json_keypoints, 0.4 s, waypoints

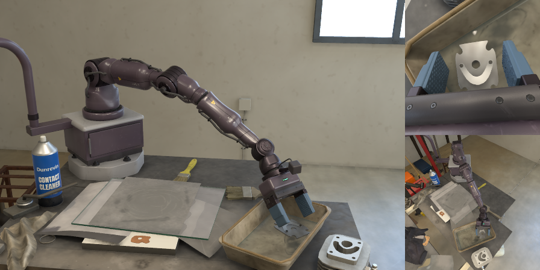R 654 176 47, 70 -4 -72, -6 -100 0, 76. Camera 1301 -621 616, -74 58 -34, 62 79 0
{"arm": {"points": [570.3, 180.5, 133.3, 656.5, 223.7, 47.4, 651.1, 128.2, 47.2]}}

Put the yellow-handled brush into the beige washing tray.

{"arm": {"points": [514.7, 192.2, 194.0, 603.4, 226.1, 106.5, 588.0, 131.7, 106.5]}}
